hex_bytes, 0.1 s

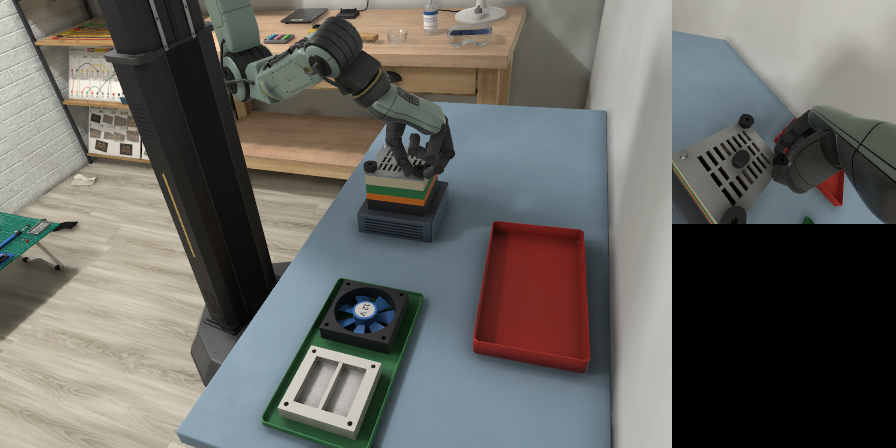R 93 471 780, 0 100 0, 100 0 -8, 16, tips 20 39 148, 31 74 150, 8 73 149, -13 51 68. Camera 623, -7 60 80, 99 12 0

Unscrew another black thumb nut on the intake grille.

80080080080A8035DAFE57F97F2807800800800800800800800800800
